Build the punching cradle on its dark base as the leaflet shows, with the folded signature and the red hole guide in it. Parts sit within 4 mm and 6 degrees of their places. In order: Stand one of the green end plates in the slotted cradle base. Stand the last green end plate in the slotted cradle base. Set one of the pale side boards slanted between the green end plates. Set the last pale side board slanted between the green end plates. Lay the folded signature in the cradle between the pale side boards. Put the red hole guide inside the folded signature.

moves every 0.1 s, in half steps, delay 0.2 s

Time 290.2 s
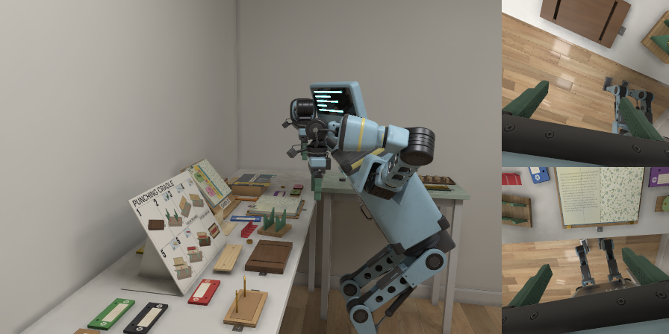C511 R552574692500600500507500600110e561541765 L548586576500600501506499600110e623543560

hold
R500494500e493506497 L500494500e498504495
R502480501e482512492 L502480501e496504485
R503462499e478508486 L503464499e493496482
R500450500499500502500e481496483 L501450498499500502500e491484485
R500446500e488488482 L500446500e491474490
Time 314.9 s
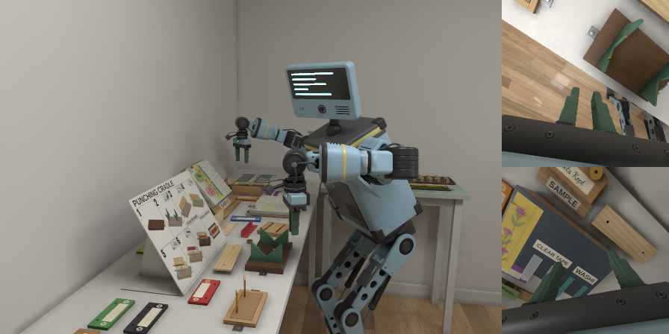C511 R480603821500600500430501571070e553571823 L528607544500600501487499599020e604552542

R477516567500460500500
R477516567500462500500
R474522567501462501500
R475530565501462501500
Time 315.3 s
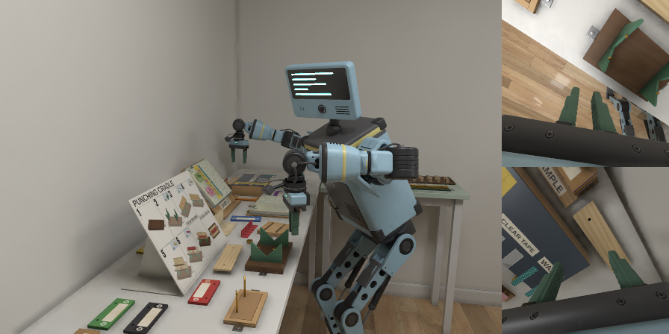C511 R476606834501600499414501551070e548571821 L528607544500600501487499599020e604552542

R480550558501466501500
R484566545501472501500
R489568526501484501500
R494558509
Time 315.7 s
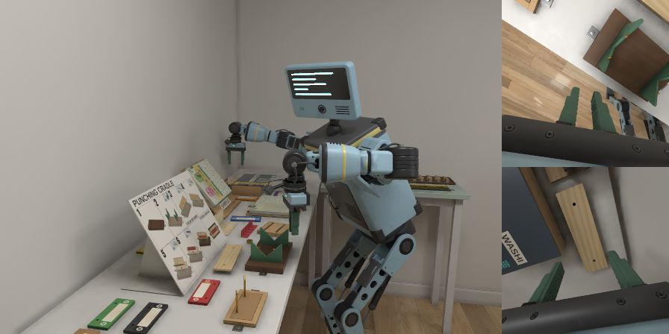C511 R472615847500600500404501528070e541572818 L528607544500600501487499599020e604552542

R499532501
R500510500500500500500
hold
hold
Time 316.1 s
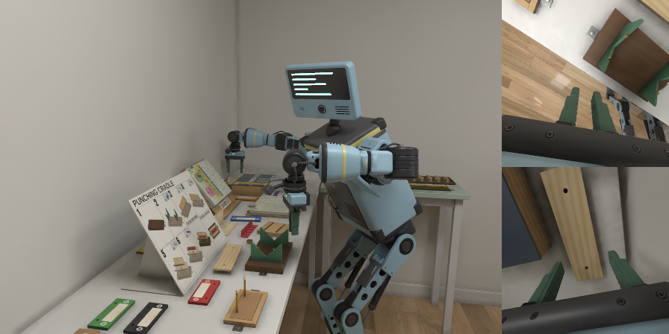C511 R471624850500600500403500523070e541573818 L528607544500600501487499599020e604552542

R504526501501498499500
R510550501
R509556503
R504548501
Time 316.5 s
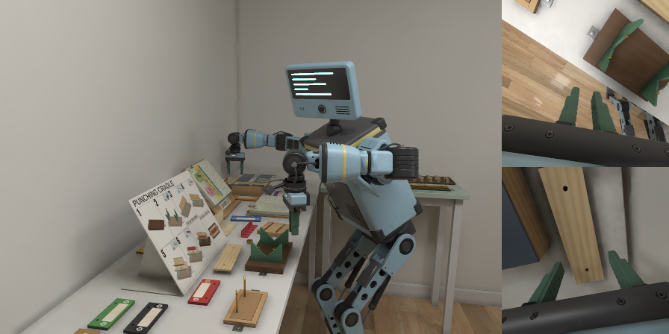C511 R472630850501600501403501522070e542574819 L528607544500600501487499599020e604552542

R500530500
hold
hold
R500498500500500500460
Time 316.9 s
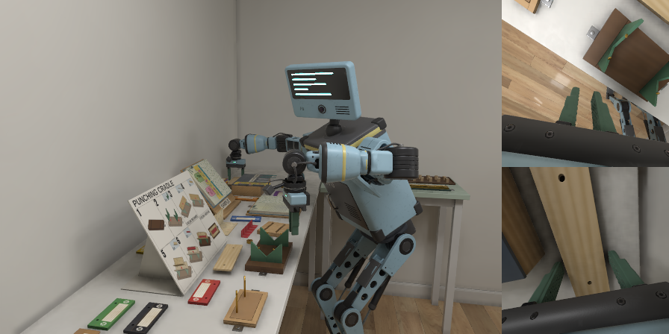C511 R472636850501600501403501522070e542575819 L528607544500600501487499599020e604552542

R500500500500500500460
R500500500500500500460
R500500500500500500490
R500500500500500500490
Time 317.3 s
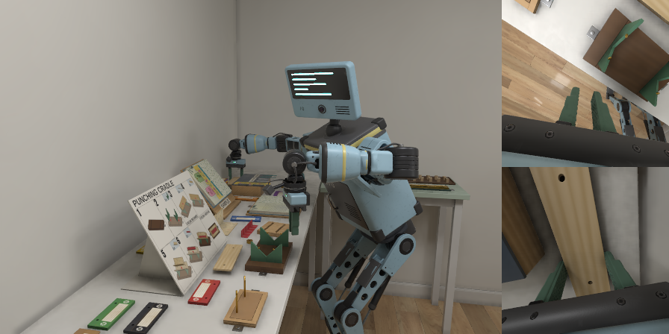C511 R472636850501600501403501522057e542574819 L528607544500600501487499599020e604552542

R500500500500500500490
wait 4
R501468501
R501432501
R503404500
R510396498
R535404492
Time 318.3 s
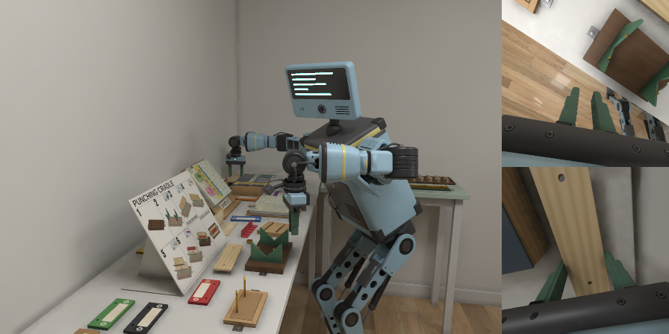C511 R473624850501600501403500522057e543573819 L528607544500600501487499599020e604552542

R562420488
R589446483
R603470477e612504528
R609484474
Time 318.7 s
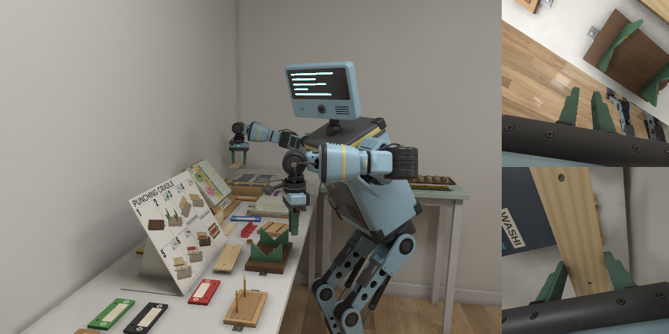C511 R481608848500600501403500522057e555570823 L528607544500600501487499599020e604552542

R603490475497500500500e608494513
R585492479e591480504
R561494484e565476499
R531498491
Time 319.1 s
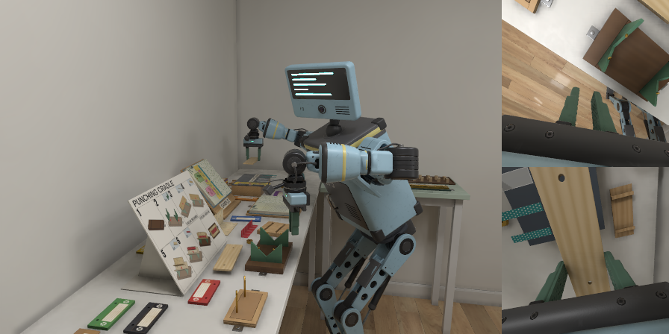C511 R503604843500600501403500523057e578569826 L528607544500600501487499599020e604552542

R508498497
hold
hold
hold
